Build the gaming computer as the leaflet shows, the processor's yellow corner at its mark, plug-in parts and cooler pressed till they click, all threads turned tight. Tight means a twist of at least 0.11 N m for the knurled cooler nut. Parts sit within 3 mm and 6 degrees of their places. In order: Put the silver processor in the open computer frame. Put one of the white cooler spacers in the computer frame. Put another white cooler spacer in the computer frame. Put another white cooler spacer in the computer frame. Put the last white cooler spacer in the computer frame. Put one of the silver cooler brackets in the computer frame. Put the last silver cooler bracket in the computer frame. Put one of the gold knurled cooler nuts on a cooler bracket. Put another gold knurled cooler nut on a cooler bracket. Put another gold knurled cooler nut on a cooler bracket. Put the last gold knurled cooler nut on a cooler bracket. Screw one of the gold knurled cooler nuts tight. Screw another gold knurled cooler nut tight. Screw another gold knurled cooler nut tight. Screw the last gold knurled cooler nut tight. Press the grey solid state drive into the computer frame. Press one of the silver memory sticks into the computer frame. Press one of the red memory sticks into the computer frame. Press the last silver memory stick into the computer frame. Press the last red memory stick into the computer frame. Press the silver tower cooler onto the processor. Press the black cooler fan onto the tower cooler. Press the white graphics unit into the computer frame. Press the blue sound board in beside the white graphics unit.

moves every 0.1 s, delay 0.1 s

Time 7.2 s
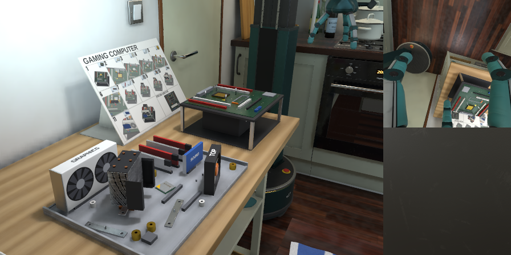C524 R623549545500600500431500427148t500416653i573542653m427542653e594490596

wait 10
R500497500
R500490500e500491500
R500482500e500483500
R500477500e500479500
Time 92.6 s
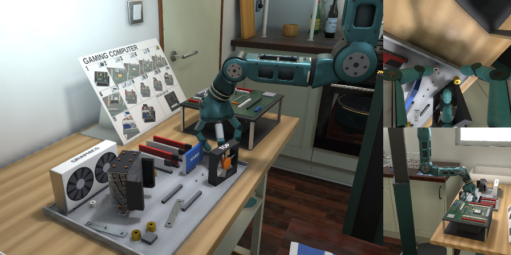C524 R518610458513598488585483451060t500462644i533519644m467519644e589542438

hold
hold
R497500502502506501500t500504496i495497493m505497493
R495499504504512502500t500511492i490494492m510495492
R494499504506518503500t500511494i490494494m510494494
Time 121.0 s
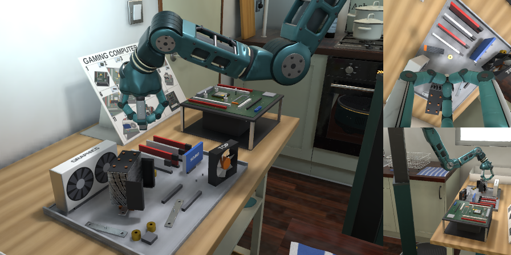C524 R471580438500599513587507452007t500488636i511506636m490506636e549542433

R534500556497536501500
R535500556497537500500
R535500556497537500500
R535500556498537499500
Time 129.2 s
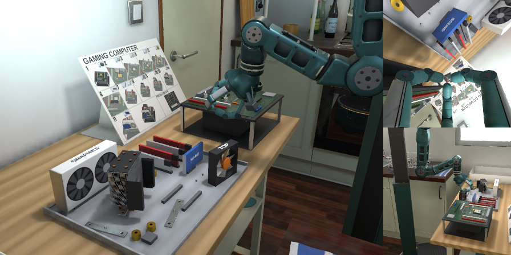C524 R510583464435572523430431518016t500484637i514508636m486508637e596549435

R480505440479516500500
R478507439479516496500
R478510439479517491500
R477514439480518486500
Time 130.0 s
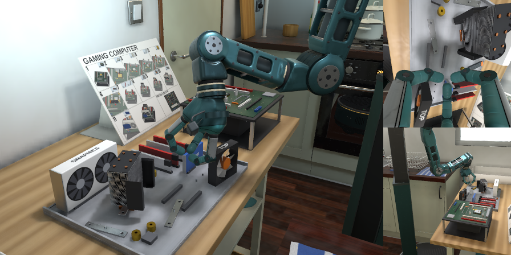C524 R493593415468594510444472578016t500484637i514508636m486508637e569548436

R482530462491509479500
R489529477493506483500
R495524490495504488500
R498515498497502493500
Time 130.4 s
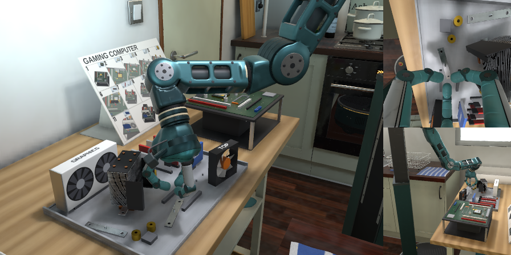C524 R488605401496600502449496586016t500484637i514508636m486508637e547540430

hold
R500501499
hold
R500501500
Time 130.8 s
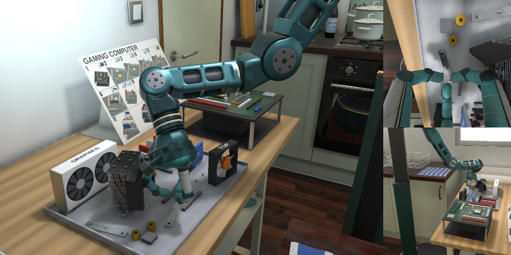C524 R488608401500600500450500586016t500484637i514508636m486508637e542538430

R500510500
R500523501
R501526500
R500520500
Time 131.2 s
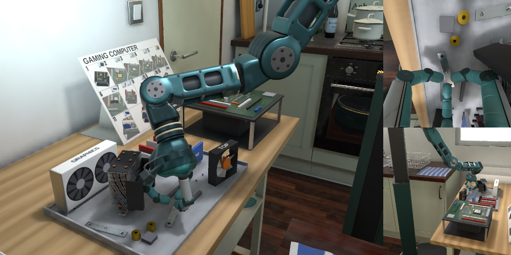C524 R488614401500600501450500586016t500484637i514508636m486508637e541537430

R500511500
hold
hold
hold
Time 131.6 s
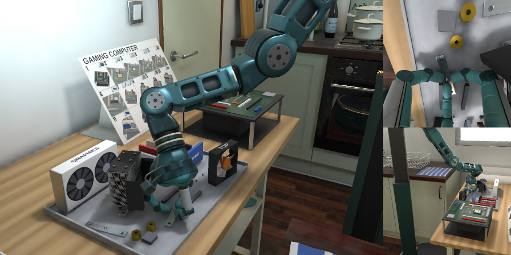C524 R488618401500600500450500586016t500484637i514508636m486508637e539536429

hold
hold
R500500499
hold
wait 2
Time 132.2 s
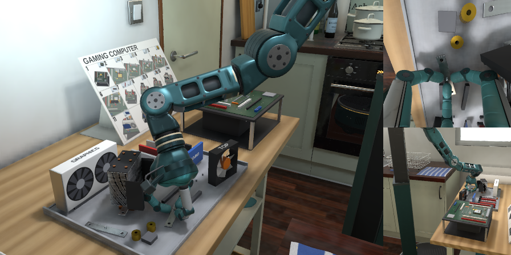C524 R488618401500600500450500586016t500484637i514508636m486508637e539536429

Rt500505500i496498500m504498500
Rm505497500
Rt500505500i496497500
Rt500505500i496497500m505497500
Rt500505500i496497500m505497500
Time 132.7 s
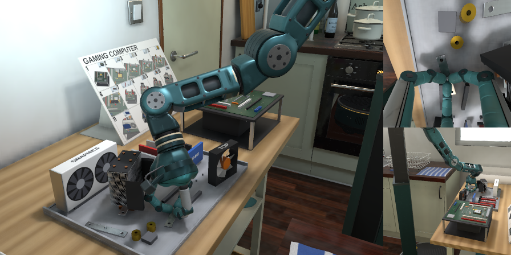C524 R488618401500600500450500586006t500489637i510506637m491505637e539536429

Rt500505500i495497500m505497500
Rt500501499i498499498m502499498
Rt500504495i494497494m506496493
Rt500507493i490494490m511494489
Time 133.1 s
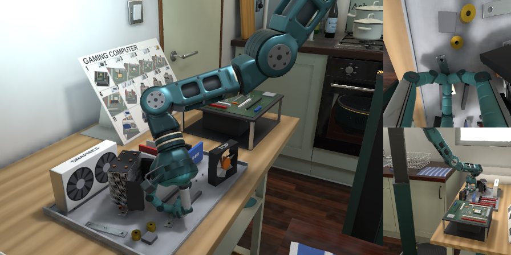C524 R488618401500600500450500586000t500491637i508505637m493504638e539536429

Rt500509493i489494491m512493490
Rm511494491
R500495500
R501483500500501501500
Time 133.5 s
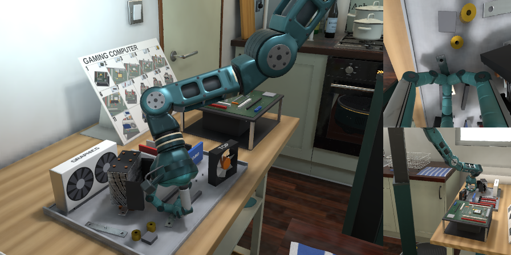C524 R488618401500600500450500586000t500492636i507504636m494503636e539536429

R503471503500502503500
R508464510500504506500
R513465521500507508500
R515471534500510509500
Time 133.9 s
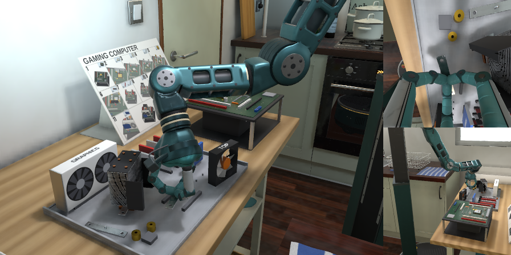C524 R490606404494600500453497588000t500492636i507504636m494503636e547541431

R511476543499513508500
R505481548498515506500
R500484549498518503500
R498486550498520500500
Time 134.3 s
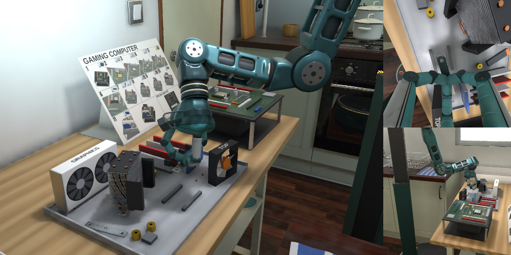C524 R493596421483599500472495596000t500492636i507504636m494503636e562547438

R498488550497522498500
R501490551497524497500
R506491550497526496500
R511491549497527495500
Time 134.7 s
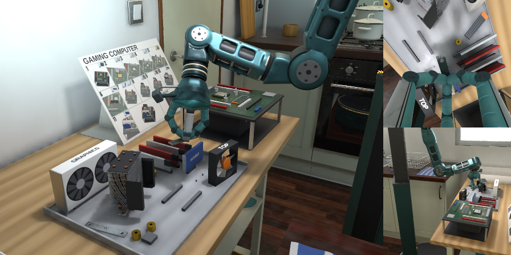C524 R494591442486599501504500600000t500492636i507504636m494503636e565547443

R514492549497528495500
R516493548498528496500
R516493548499528496500
R515492548499528496500
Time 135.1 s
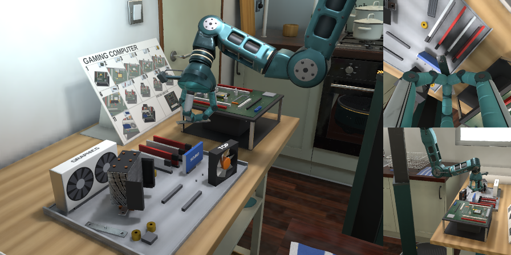C524 R500588463493600500544503590000t500492636i507504636m494503636e567548448

R513492549499527496500
R512492549499527496500
R513492550500526497500
R514492549501524498500
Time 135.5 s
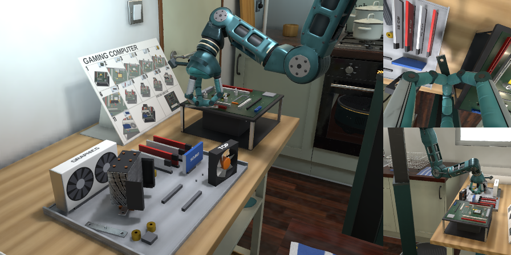C524 R506585483498600499575502566000t500492636i507504636m494503636e568547453

R515492548501522498500
R516492548500520498500
R517492549500518498500
R516492549501516499500
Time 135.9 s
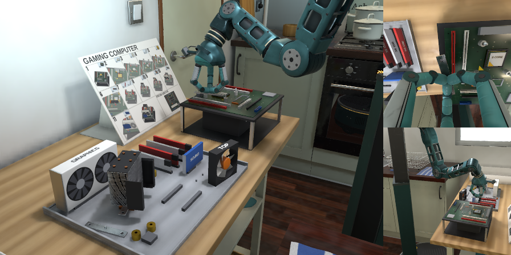C524 R513582504501600499592500539000t500492636i507504636m494503636e567545461

R513497544501513499500
R509508533501509500500
R505514519501506500500
R502509507
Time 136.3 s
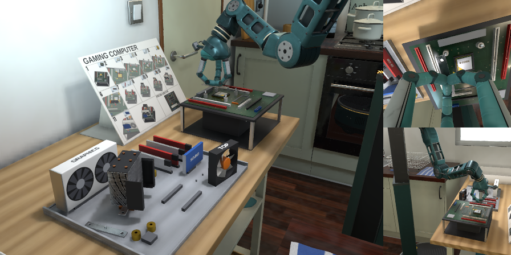C524 R518583520501600499597499523000t500492636i507504636m494503636e566542469

R500502501
hold
hold
R500504499500499500500
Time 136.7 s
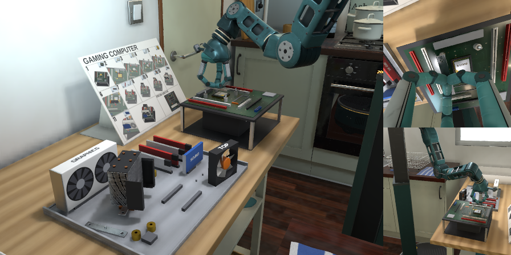C524 R518584521501600499598499522000t500492636i507504636m494503636e567542470

R501509498500498500500
R501510498i491493492m510493491
R500508499500499500500
R500504500
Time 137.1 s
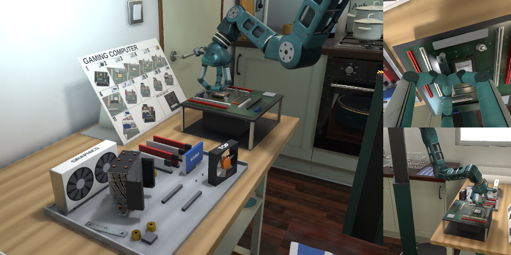C524 R518587521501600499597499523000t500492636i507504636m494503636e567542469

Ri491493492m510493491
R500500500i491493492m510493491
Ri491493492m510493491
Ri491493492m510493491
R500504500i491493492m510493491
R500507500i491493492m510493491
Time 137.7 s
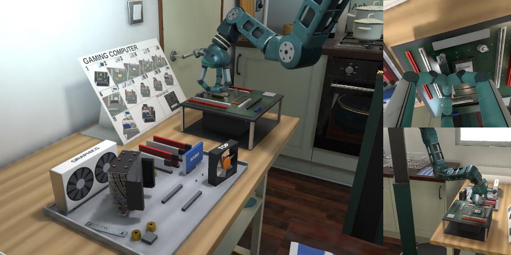C524 R518588521501600499597499524000t500492636i507504636m494503636e567542469

Ri491493492m510493491
R500502500t500509493i491493492m510493491
Ri491493492m510493491
Ri491493492m510493491
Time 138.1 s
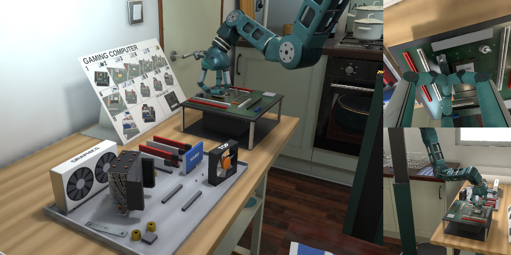C524 R518590521501600499597499524000t500492636i507504636m494503636e567543469

Rt500507495i493495494m507494494
Rt500502498i497498498m503498498
Rt500499500i501500500m499500500
Rt500498500i501501500m499501500
Rt500498500i502501500m498501500
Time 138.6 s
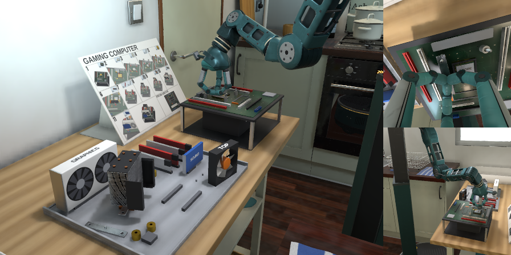C524 R518590521501600499597499524000t500491636i507504636m494503636e567543469

Rt500498500i503501500m498501500
Rt500495500i505503500m494503500
hold
hold
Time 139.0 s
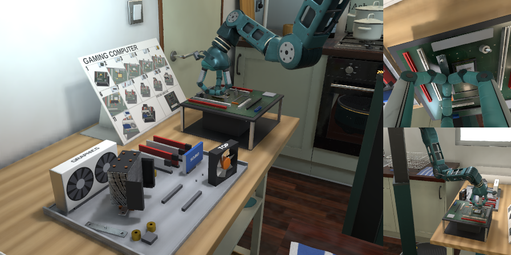C524 R518590521501600499597499524006t500488636i510506636m491505636e567543469

Ri501501501
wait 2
R500499500
R500494500
R500489500
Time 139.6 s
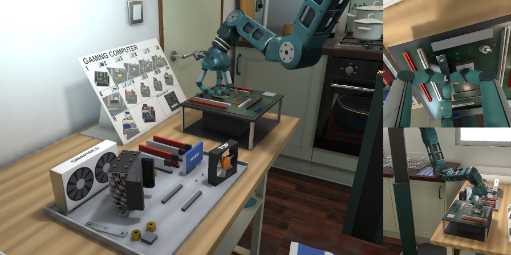C524 R518590521501600499597499524014t500485636i513508637m487507636e567543469

R500491500
hold
hold
hold
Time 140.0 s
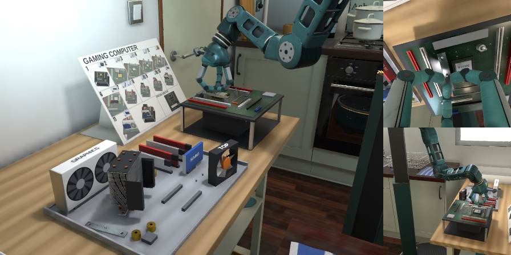C524 R518587521501600499597499524014t500485636i513508637m487507636e567542469

R500490500
R500482500
R500485500
hold
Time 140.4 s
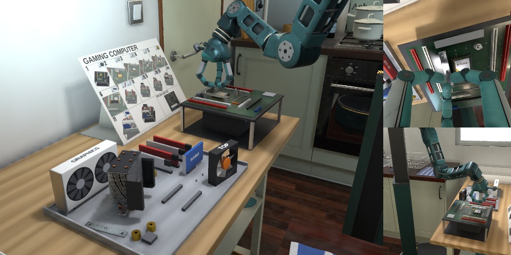C524 R518582521501600500597499524014t500485636i513508637m487507636e567542470

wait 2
Rt500497503i502501503m497502503
Rt500483512i515508512m485509512
Rt500460518i536521518m463521519
Rt500446513i547527513m453527513
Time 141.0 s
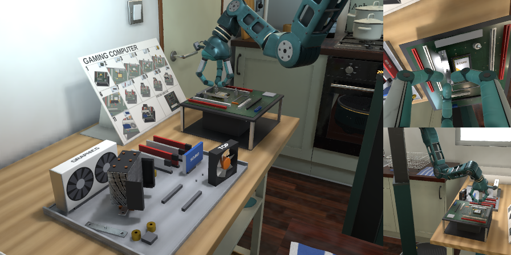C524 R518582521501600499597499524023t500480641i517510641m483510641e567542470

Rt500453504i542524504m458524504
Rt500469498i528516497m472516497
Ri514508497
hold
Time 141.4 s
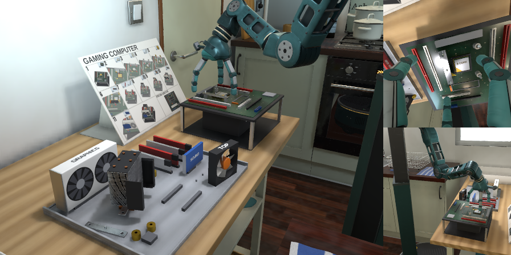C524 R518582521501600499597499524140t500421654i567539654m433539654e567542470

hold
hold
R493494487500499500500t500511500i495497500m505497500
R486489473500497500500t500513500i490494500m510494500
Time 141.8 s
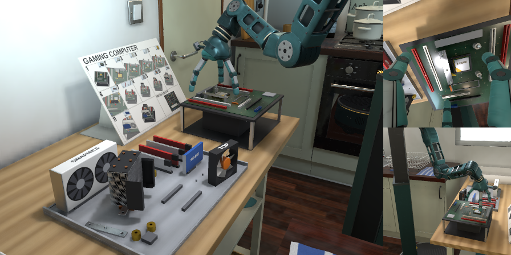C524 R518582521501600499597499524148t500415653i573542652m427542652e567542470

R477491457501495500500i490494500m510494500
R472496445501494500500t500507500i491495500m510494500
R469499439501492500500t500505500i490494500m510494500
R469499440501491500500t500504500i490494500m510494500
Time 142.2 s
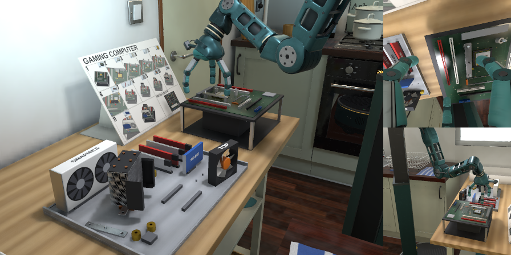C524 R510579504501600501595498530125t500429653i562536653m439535653e565544462

R469499440501489500500t500505500i490495500m510494500
R469499440500488500500t500507500i490494500m510494500
R469499440500488500500t500508500i490494500m510494500
R469499440501488500500t500508500i490494500m510494500
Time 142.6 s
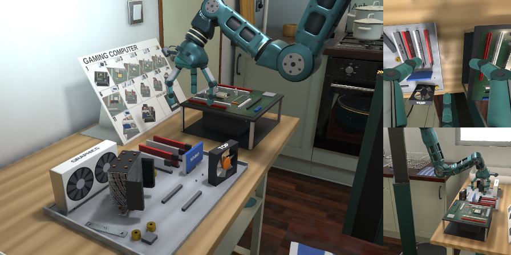C524 R497578479502600503590497544101t500436653i549529653m451528653e563546453

R469499440501487500500t500508500i490494500m509495500
R469499440501487500500t500509500i496497500m504497500
R469499440501488500500t500509500i496498500m503498500
R469499440501489500500t500510500
